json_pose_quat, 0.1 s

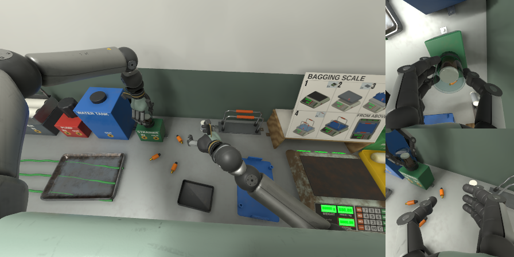R 497 0 961, 73 39 -56, 48 -88 0, 52, tips 0 -36 145, 23 34 146, 0 34 146, -23 34 146. L 611 262 924, -1 0 -100, 93 -36 -1, 51, tips 0 34 144, 23 -26 146, 0 -35 147, -23 -28 146. Base. Head 3 54. Camera 129 4 1514, 58 3 -81, 5 -100 0
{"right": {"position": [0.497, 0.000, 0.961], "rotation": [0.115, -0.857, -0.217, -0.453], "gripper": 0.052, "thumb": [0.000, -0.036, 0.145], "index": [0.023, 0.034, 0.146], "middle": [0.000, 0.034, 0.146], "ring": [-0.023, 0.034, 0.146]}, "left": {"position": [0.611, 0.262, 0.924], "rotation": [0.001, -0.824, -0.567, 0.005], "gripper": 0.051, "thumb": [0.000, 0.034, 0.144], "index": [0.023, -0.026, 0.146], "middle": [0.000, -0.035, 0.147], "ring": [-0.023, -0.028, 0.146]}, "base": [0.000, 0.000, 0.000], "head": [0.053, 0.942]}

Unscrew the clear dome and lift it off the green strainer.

{"right": {"ring": [-0.023, 0.034, 0.147]}, "left": {"position": [0.611, 0.262, 0.925], "rotation": [0.000, -0.665, -0.747, 0.005], "gripper": 0.036, "thumb": [0.000, 0.005, 0.136], "index": [0.023, -0.015, 0.143], "middle": [0.000, -0.016, 0.143], "ring": [-0.023, -0.015, 0.143]}}
